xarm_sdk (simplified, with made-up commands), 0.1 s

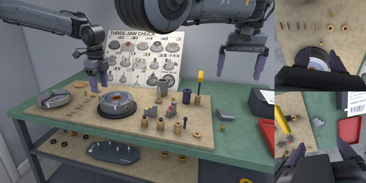R 300 -400 186, 0 0 -100, 0 -100 0, 94. L 283 97 84, 0 0 -100, 99 -15 0, 54. Base. Camera -302 -285 382, 85 31 -43, 34 -94 -2
right.set_servo_cartesian([300.0, -399.9, 186.0, -180.0, 0.0, 0.0])
right.set_gripper_position(850)
left.set_servo_cartesian([283.4, 97.2, 83.5, 179.9, 0.2, 81.4])
left.set_gripper_position(485)
base.move(0.0, 0.0, 0.0)

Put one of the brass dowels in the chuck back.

right.set_servo_cartesian([299.6, -400.3, 186.1, -180.0, 0.0, 0.0])
left.set_servo_cartesian([285.4, 106.9, 78.1, 180.0, -0.2, 76.7])
left.set_gripper_position(242)
base.move(-0.1, 0.0, 0.0)
